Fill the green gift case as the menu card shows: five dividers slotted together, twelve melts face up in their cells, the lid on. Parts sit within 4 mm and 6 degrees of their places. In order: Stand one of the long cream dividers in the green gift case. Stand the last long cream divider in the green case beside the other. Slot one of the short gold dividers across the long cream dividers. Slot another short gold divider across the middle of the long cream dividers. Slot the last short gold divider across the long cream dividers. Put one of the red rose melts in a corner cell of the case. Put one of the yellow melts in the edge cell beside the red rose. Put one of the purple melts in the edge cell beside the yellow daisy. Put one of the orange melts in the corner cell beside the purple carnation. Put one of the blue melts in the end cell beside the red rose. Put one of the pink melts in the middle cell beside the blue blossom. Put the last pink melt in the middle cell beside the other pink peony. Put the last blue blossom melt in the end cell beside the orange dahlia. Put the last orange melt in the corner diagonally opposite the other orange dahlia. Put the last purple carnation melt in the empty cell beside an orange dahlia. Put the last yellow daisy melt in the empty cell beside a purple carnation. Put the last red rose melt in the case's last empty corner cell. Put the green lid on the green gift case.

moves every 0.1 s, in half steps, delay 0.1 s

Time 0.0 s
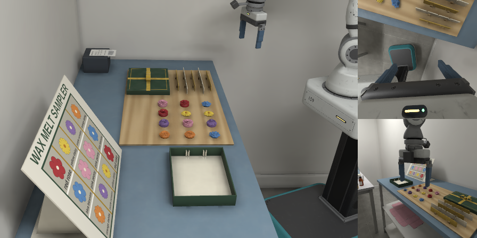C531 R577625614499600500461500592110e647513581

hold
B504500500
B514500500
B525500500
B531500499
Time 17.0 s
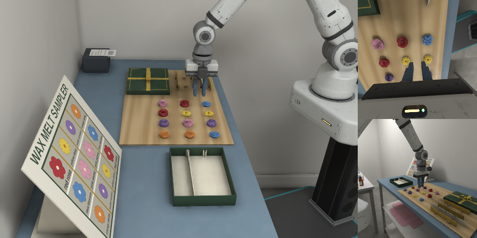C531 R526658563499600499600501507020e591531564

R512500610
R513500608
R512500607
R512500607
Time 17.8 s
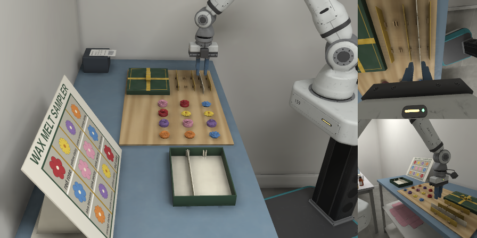C531 R531658610500600500600500507020e592532587

R507498563
R504500545
R502500528
R501500517
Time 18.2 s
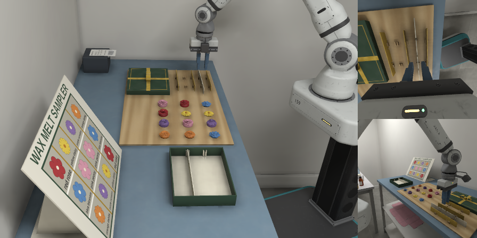C531 R532658623500600500600500507020e593534594

R501498508
R500500506
hold
hold
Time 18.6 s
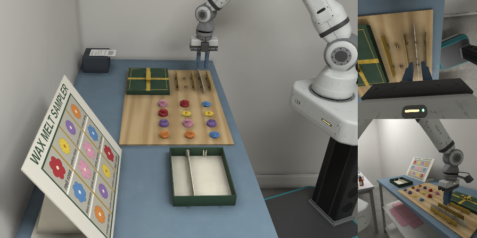C531 R532658625500600500600500507020e593534595

R500498500
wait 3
R500512500
R499524502
R499538502
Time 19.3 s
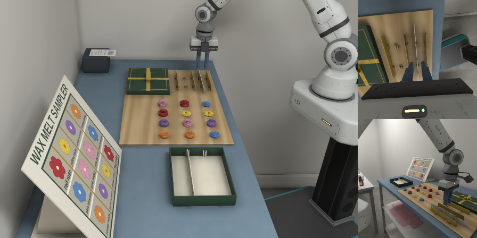C531 R532659625500600500600500507020e592535595

R500544500
R500544500
R500540500
R500530500
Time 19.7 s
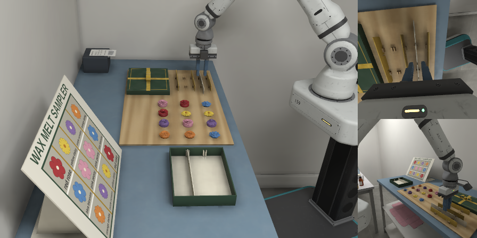C531 R532668625500600500600500507020e588539597

R501522498
R500514500
R500510500
R500506500
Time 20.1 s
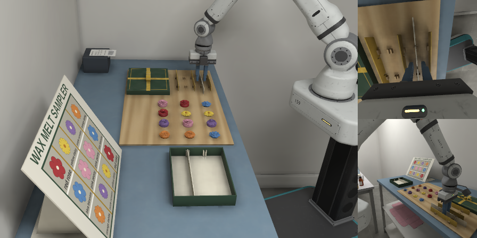C531 R532673625500600500600500507020e585542599

hold
hold
R500500500500500500480
hold
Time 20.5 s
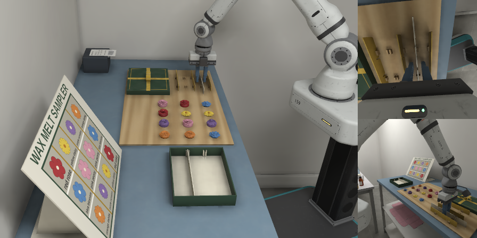C531 R532674625500600500600500507020e585543599

hold
hold
hold
hold
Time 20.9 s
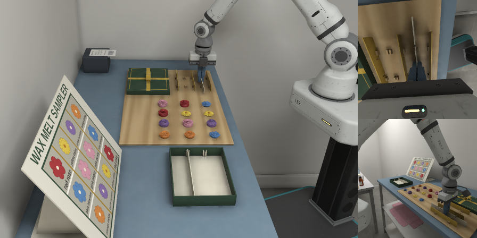C531 R532674625500600500600500507001e585543599

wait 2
R500490500
R500476500
R500460500
R501450496
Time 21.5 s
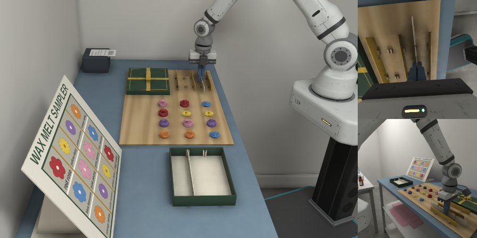C531 R532672625500600500600500507001e586541598

R499444476
R499444452
R499458423
R499476402
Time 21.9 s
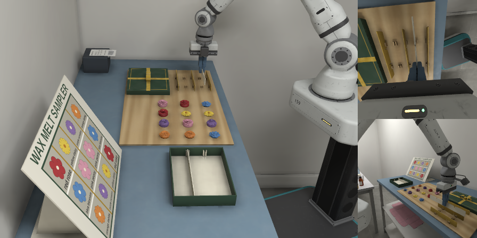C531 R532660620500600500600500507001e592535593

R498490394
R497496392
R497498392
R499498392
